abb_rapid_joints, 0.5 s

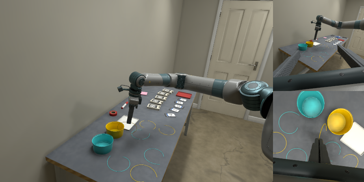R joints 57 74 -50 99 -101 93 35, 556 -564 156, 12 -3 -99, -25 -97 0, 1. L joints 48 32 -36 87 129 -72 129, 619 54 277, -16 -98 -7, -95 14 27, 128. Torso joints 759. Camera 804 286 685, -29 -89 -36, -96 29 6
T_ROB_R: MoveAbsJ [56.9,74.2,-49.8,99.1,-101.5,93.2,35.3], vmax, fine, tool0;
T_ROB_R: g_MoveTo 1.4;
T_ROB_L: MoveAbsJ [48.5,32.0,-36.4,86.8,129.3,-71.9,129.3], vmax, fine, tool0;
T_ROB_L: g_MoveTo 128.0;
Set_torso [758.7];

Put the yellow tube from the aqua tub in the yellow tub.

T_ROB_R: MoveAbsJ [62.1,71.2,-48.4,83.7,-106.0,97.0,38.2], vmax, fine, tool0;
T_ROB_R: g_MoveTo 3.9;
